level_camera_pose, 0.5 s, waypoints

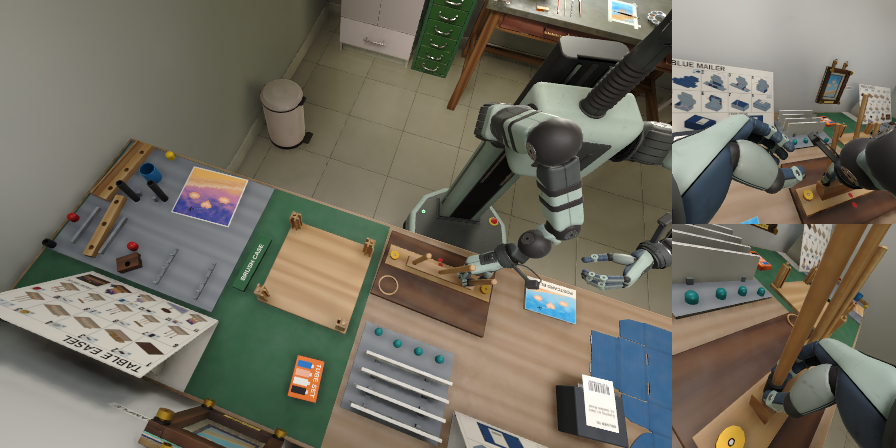R 411 881 231, 2 96 -28, -99 5 12, 18, tips 12 23 104, 20 53 105, 4 54 105, -8 36 47. L 610 700 221, -83 49 28, 33 2 94, 20, tips 12 -23 105, 18 -55 105, 3 -55 105, -10 -56 102. Base. Camera 962, 3 91 42, 100 -3 0
R603720308502596472401505512018t500500500i500500500m500500500r500500500 L653675305417549528533502594020t500500500i500500500m500500500r500500500 B500500500

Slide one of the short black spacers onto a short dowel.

R603720308502596472401505512035t500492500i500509500m501510500r500499504 L653675305417549528533502594019m500501500
